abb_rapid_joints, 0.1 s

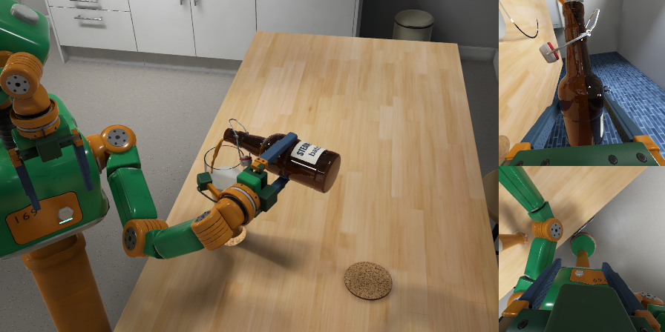R joints 163 -8 -110 57 -14 108 -115, 226 39 1229, 0 0 -100, 0 -100 0, 80. L joints 65 -12 27 75 55 84 139, 344 432 1212, -38 93 0, 3 1 100, 76. Torso joints 814. Camera 987 -23 1828, -68 39 -63, 52 85 -3
T_ROB_R: MoveAbsJ [163.0,-8.2,-109.6,57.3,-14.2,108.5,-114.6], vmax, fine, tool0;
T_ROB_R: g_MoveTo 80.0;
T_ROB_L: MoveAbsJ [65.0,-11.6,26.9,75.2,55.2,84.3,138.6], vmax, fine, tool0;
T_ROB_L: g_MoveTo 76.4;
Set_torso [813.6];

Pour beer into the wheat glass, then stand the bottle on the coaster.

T_ROB_R: MoveAbsJ [163.1,-7.9,-109.5,57.8,-14.2,108.3,-114.6], vmax, fine, tool0;
T_ROB_L: MoveAbsJ [63.9,-12.2,27.2,76.1,54.8,83.9,136.3], vmax, fine, tool0;
T_ROB_L: g_MoveTo 66.2;
